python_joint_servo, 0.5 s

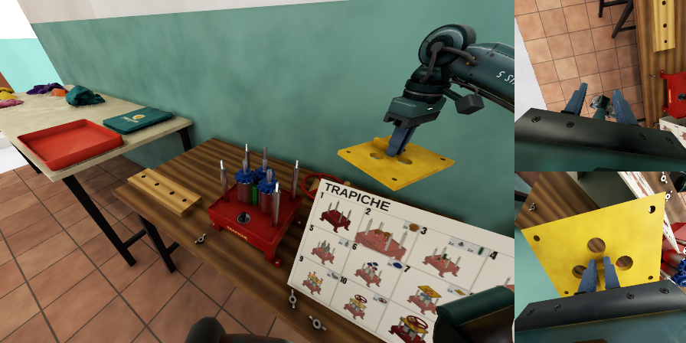R joints 116 72 -95 92 -81 109 9, 426 -434 322, 0 0 -100, -21 98 0, 14. L joints 143 80 -108 128 -76 106 -113, 334 341 352, 25 9 -96, 34 -94 0, 46. Torso joints 326. Base. Head -13 36. Camera 115 -21 550, 79 -18 -59, -23 -97 0
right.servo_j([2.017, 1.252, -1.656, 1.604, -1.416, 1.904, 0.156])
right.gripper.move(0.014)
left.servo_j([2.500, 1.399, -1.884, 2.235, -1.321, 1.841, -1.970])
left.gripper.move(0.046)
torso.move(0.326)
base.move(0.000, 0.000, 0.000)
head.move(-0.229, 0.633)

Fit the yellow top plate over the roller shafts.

right.servo_j([1.995, 1.135, -1.617, 1.607, -1.375, 1.901, -0.053])
right.gripper.move(0.000)
left.servo_j([2.500, 1.404, -1.884, 2.237, -1.322, 1.842, -1.971])
head.move(-0.226, 0.633)
